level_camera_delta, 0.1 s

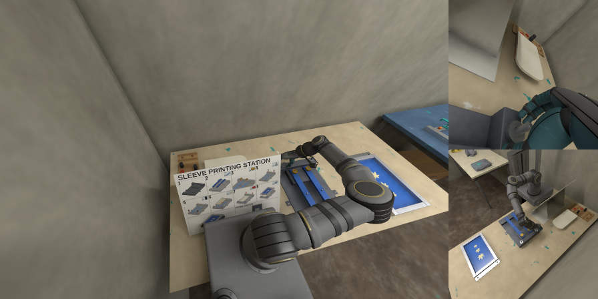R 318 677 456, -1 100 0, -96 -1 29, 38, tips 14 14 105, 17 67 105, 4 64 105. Base. Camera 737, 0 77 64, 100 0 0

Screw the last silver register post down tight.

R500501500500500500473t501524493i500484497m500493498 B500500500
